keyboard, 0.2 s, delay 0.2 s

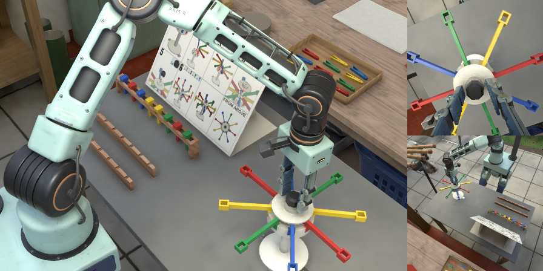R 195 930 747, -1 100 0, -54 0 84, 44. Base. Camera 1152, 0 71 70, 100 0 0

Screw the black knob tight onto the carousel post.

> q22
